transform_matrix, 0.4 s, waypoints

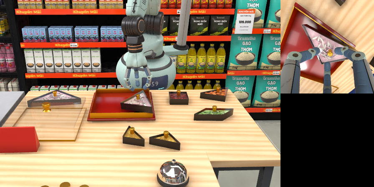R 312 -171 924, 7 6 -100, 98 -21 6, 44, tips 0 -30 147, 26 15 146, -26 15 147. Base. Camera 1453 -523 1414, -87 28 -40, 30 95 0
matrix: 0.202 0.977 0.071 0.312 0.977 -0.207 0.061 -0.171 0.074 0.057 -0.996 0.924; gripper: 0.044; thumb: 0.000 -0.030 0.147; index: 0.026 0.015 0.146; middle: -0.026 0.015 0.147
base: 0.000 0.000 0.000

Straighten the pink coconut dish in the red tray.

matrix: 0.107 0.986 0.124 0.323 0.987 -0.120 0.106 -0.182 0.120 0.111 -0.987 0.922; middle: -0.026 0.015 0.146
